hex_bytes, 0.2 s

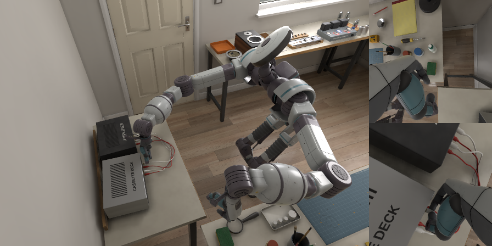R -264 1212 888, 15 70 -69, -9 71 70, 0, tips 24 45 132, 27 69 135, 9 56 78. L 87 946 481, -52 72 47, -57 -70 43, 16, tips 24 -33 133, 25 -84 135, 8 -54 93. Base. Camera 1277, -3 70 71, 100 4 0

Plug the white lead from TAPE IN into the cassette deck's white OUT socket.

800800800800800800FFF8087FD8188067F37EE800800800800800800800800800DDC800800800800800800800800800800800800
